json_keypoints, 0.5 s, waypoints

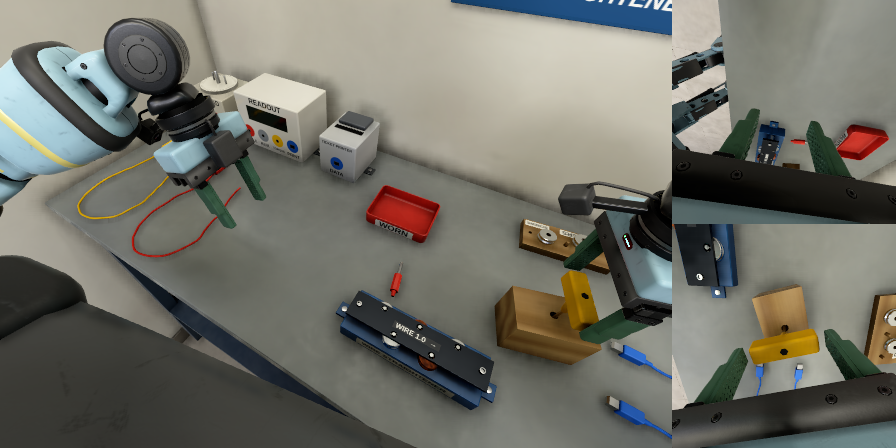R 451 -201 137, 2 1 -100, 100 9 2, 91. L 419 270 156, -7 -34 -94, 98 -18 0, 56. Base. Camera 174 27 484, 61 23 -76, 36 -93 0
{"right": {"points": [448.8, -202.5, 257.1, 396.3, -205.9, 136.0, 506.4, -195.7, 138.4]}, "left": {"points": [426.6, 310.5, 269.0, 456.1, 263.1, 156.1, 381.3, 276.7, 156.5]}, "base": [0.0, 0.0, 0.000]}

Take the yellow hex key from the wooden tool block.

{"right": {"points": [449.4, -202.5, 216.0, 396.8, -205.8, 94.8, 507.0, -195.4, 97.3]}, "left": {"points": [427.0, 310.8, 268.3, 456.3, 263.4, 155.5, 381.5, 277.0, 155.9]}, "base": [-0.1, 0.0, 0.000]}
